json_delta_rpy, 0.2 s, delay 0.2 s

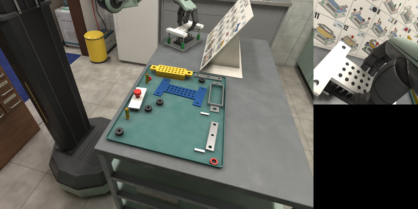R 496 454 981, 0 -1 -100, 93 -37 0, 49, tips 20 21 149, 31 89 150, 8 89 149, -13 52 67. Camera 703 -604 1370, -24 70 -68, 94 34 1

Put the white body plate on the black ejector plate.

{"arm": {"position": {"x": 0.0, "y": 0.1, "z": -14.3}, "grip": 0.29}}
